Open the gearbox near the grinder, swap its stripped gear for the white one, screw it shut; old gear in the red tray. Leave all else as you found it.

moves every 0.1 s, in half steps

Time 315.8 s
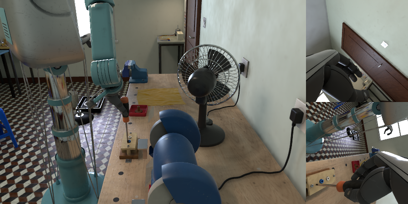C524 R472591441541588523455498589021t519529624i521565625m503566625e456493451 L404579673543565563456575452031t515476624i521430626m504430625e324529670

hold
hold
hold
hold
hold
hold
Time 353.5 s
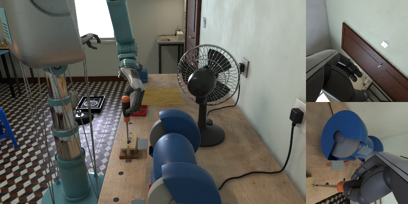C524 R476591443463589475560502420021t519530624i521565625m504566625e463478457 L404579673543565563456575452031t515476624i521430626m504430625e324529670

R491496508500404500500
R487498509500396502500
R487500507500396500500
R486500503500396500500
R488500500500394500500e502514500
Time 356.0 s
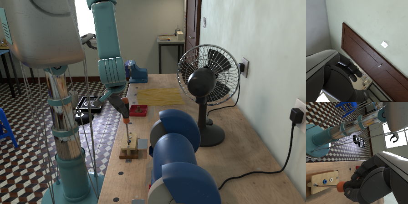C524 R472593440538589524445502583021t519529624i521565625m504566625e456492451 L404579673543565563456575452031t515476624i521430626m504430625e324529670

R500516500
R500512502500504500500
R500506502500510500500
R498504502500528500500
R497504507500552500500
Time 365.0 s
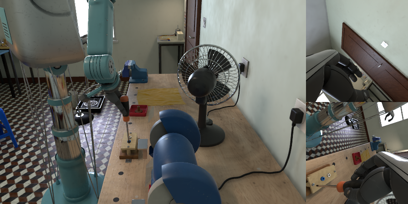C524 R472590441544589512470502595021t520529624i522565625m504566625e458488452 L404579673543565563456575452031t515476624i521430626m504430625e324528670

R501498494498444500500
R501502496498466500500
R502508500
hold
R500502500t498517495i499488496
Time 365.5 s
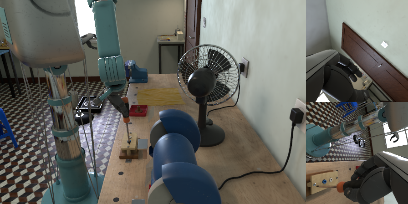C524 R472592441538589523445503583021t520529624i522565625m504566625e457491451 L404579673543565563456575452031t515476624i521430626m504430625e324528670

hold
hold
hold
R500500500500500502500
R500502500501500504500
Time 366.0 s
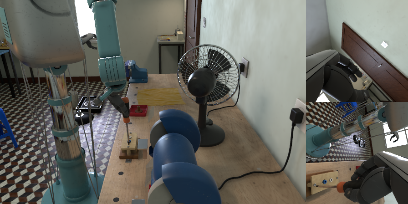C524 R472592441538590523445502584021t519529624i521564625m504566625e457491451 L404579673543565563456575452031t515476624i521430626m504430625e324528670

R500504500
R500508500
R500512500
R500514500
R498510500500508500500
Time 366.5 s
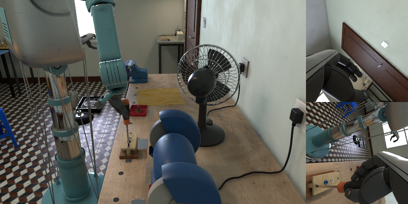C524 R472594441537590523446501584021t518529624i521564625m504566625e455494450 L403579673543565563456575452031t515476624i521430626m504430625e324528670

R498508502500520500500
R499508504500538500500t502518494
R499508506500558500500
R498508509500580500500
R498508511500596500500
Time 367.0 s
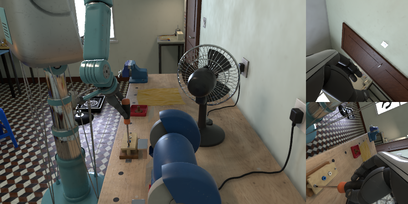C524 R472594442544590502494501600021t516529624i521563625m504566624e457490451 L403579673543565563456575452031t515476624i521430626m504430625e324528670

R500508508498602502500
R504508507498602502500t505519494i499490497
R506508507500604500500
R503508505500596502500
R500508502500560502500
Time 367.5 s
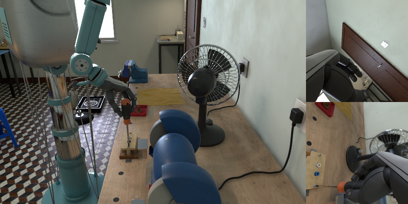C524 R473594443529590467573501568021t517529624i520564625m504566624e461483454 L403579673543565563456575452031t515476624i521430626m504430625e324528670

R498508500500524502500
hold
hold
R500494498
R500482498500496500500
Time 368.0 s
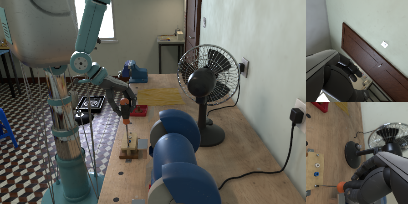C524 R473593443527590466576501565021t519529624i520564625m504565624e461482455 L404579673543565563456575452031t515476624i521430626m504430625e324528670

R501480496500476500500
R495484495500454500500
R493492493500426500500
R494498491500406500500
R495500487500398500500
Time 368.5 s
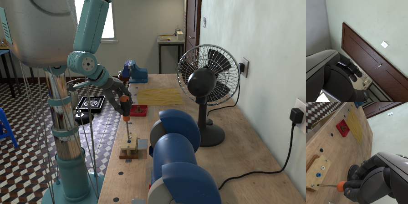C524 R473590442542590488525501597020t520529624i520565625m504565625e461483455 L404579673543565563456575452031t515476624i521430626m504430625e324528670

R497500486500398500500
R498500488498406500500
R500498490498416500500t500518494i500488496
R500498492498432500500
R501500494500452500500
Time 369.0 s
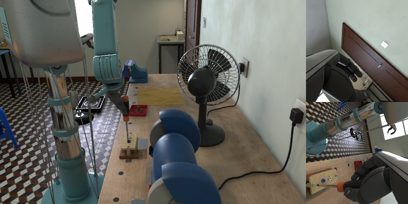C524 R472590441539590520451502587020t520529624i521564625m504565625e458489452 L404579673543565563456575452031t515476624i521430626m504430625e324528670

R500506498500474500500
R500508500
hold
Rt499518494
hold
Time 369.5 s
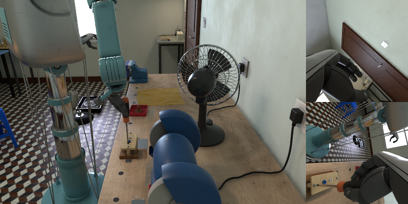C524 R472592441537590523445502583020t520529624i521564625m504565625e457491451 L404579673543565563456575452031t515476624i521430626m504430625e324528670

R500500500
hold
R498502500
R498502500498502500500
R500504500
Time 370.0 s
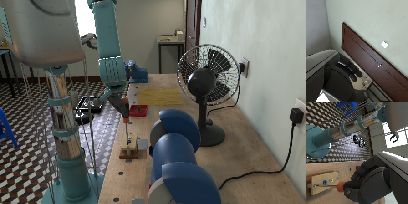C524 R472592441537590522445502584020t520529624i521564625m504566625e457491451 L404579673543565563456575452031t515476624i521430626m504430625e324528670

R500508500
R500514500t499517494
R500514500
R498510500500508498500
R498506502500520500500
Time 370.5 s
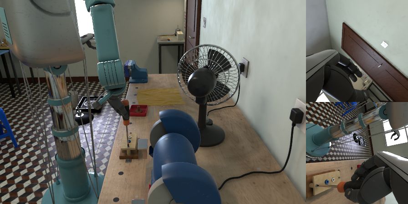C524 R472595441539590521449502586021t518529624i521564625m504565624e456493450 L403579673543565563456575452031t515476624i521430626m504430625e324528670

R499504504500540500500
R499504506500558500500
R498504509500578500500
R498504511498594500500
R500504510498602500500t504519494i499490497
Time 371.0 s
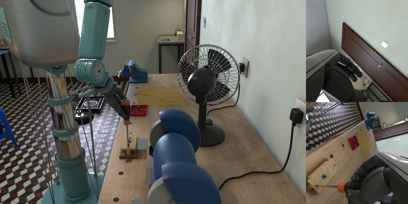C524 R472595443543590493512502599021t516528624i521563624m504566624e458488452 L403579673543565563456575452031t515476624i521430626m504430625e324528670

R504504509500604500500
R506502507500604500500
R505502505500598502500e515484513
R500504502500562502500t506519494
R496504501498524502500
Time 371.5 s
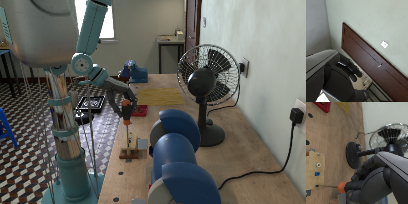C524 R473595443528590466575502566021t514528624i521563624m504566624e462483455 L404579673542565563456575452031t515476624i521430626m504430625e324528670

R498502498t508520494
hold
R500502498500506500500
R504504499500532500500t509521494i500492498
R506504501500560500500
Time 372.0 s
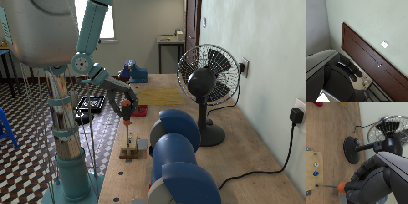C524 R473595443522590462585502552021t514528624i521562624m504566624e462483455 L404579673543565563456575452031t515476624i521430626m504430625e324528670

R509504502500574502500
R507504503500572502500t511521494i499492498
R502504502500548502500
hold
hold
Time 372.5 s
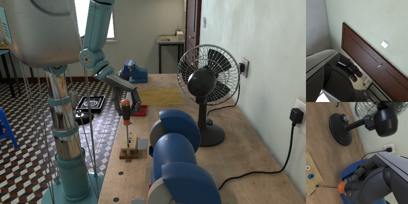C524 R474595444505590457599502515021t514527625i521562624m504566624e463481456 L404579673543565563456575452031t515476624i521430626m504430625e324528670

hold
R497502496500480500500
R493498497500460500500
R493492497500470500500
R498486498
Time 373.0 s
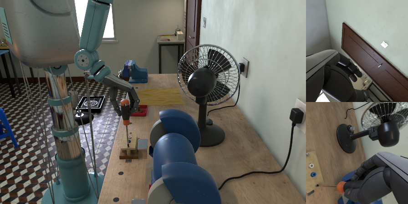C524 R473594444513590459594502534021t518528625i521563625m504566625e462481456 L404579673543565563456575452031t515476624i521430626m504430625e324528670

R502474500
R502464502i499489496
R503466504t497518494
hold
R498500498t491516495i500486496m501497499
